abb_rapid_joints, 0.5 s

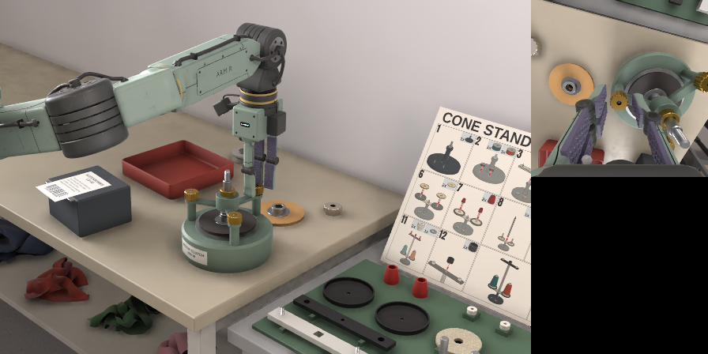R joints 94 109 -84 101 110 -93 85, 595 -324 915, 0 0 -100, -98 -22 0, 35. Torso joints 592. Base. Camera -433 -1293 1571, 67 62 -42, 69 -73 2
MoveAbsJ [94.3,109.4,-83.5,100.8,110.1,-92.7,85.3], vmax, fine, tool0;
g_MoveTo 34.9;
Set_torso [591.8];
Set_base [0.0,0.0,0.0];

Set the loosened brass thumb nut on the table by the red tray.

MoveAbsJ [94.2,107.0,-81.5,100.8,108.4,-94.9,99.5], vmax, fine, tool0;
g_MoveTo 15.0;
Set_base [-0.1,0.0,0.0];
